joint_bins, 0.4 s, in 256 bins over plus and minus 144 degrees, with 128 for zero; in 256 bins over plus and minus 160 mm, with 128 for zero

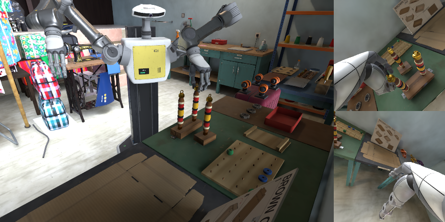R joints 29 147 -46 117 -33 34 162, 424 -473 1079, 0 0 -100, 100 0 0, 104, tips 9 -10 133, 25 112 135, 7 113 135, -11 113 131. L joints 119 54 -104 124 76 -73 111, 613 86 1006, -1 -1 -100, -97 -26 1, 27, tips 15 -29 134, 26 -73 135, 6 -72 135, -11 -43 71. Torso joints 585. Base. Camera 1362 -345 1305, -84 32 -44, 35 94 1

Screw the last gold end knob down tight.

128 128 128 128 128 128 128 255 128 128 128 128 128 128 128 128 128 128 128 128 132 116 126 114 151 113 157 66 128 128 128 128 128 128 128 128 128 128 128 128 128 128 128 128
